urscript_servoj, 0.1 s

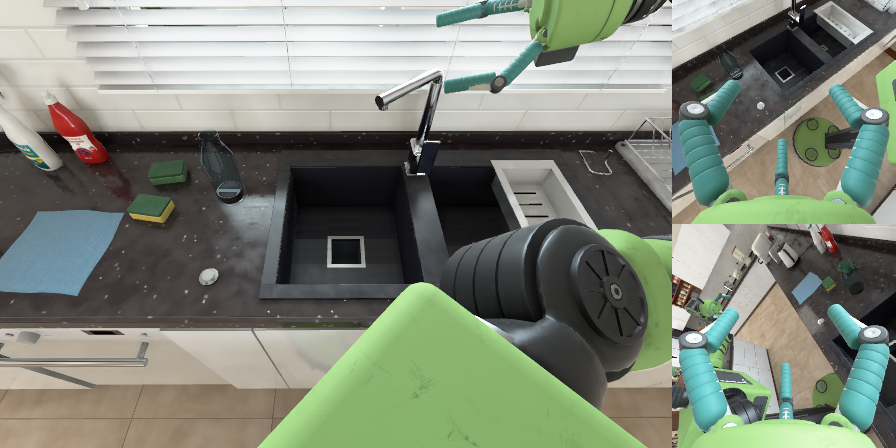R joints 117 129 -67 123 -36 73 -16, 274 -375 1420, 76 59 -27, 55 -81 -23, 102. L joints 69 46 -24 117 -66 85 17, 400 84 1383, 10 -84 -54, -85 -35 40, 102. Torso joints 886. Camera 103 -53 1547, 43 -43 -79, -71 -71 0
servoj([2.0450, 2.2466, -1.1690, 2.1429, -0.6300, 1.2736, -0.2744]) # right
rq_move(0) # right
servoj([1.1959, 0.7992, -0.4255, 2.0345, -1.1554, 1.4820, 0.3016]) # left
rq_move(0) # left
set_torso([0.886])

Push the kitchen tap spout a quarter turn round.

servoj([2.0808, 2.2715, -1.4664, 2.1694, -0.6375, 0.9057, -0.2617]) # right
rq_move(23) # right
servoj([1.1952, 0.8003, -0.4243, 2.0345, -1.1537, 1.4823, 0.3008]) # left
